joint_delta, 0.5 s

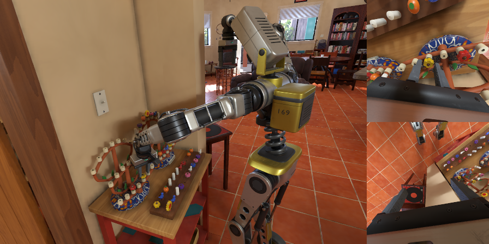R joints 151 27 -108 93 -36 101 -118, 327 -97 1329, 0 0 -100, 0 100 0, 110. L joints 80 85 -109 96 84 -47 7, 397 480 877, 26 -3 -97, 10 100 0, 31. Torso joints 476. Base. Camera -334 864 1456, 68 -62 -38, -69 -72 -6

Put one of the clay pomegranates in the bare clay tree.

L452635486695410538455500 B500500500
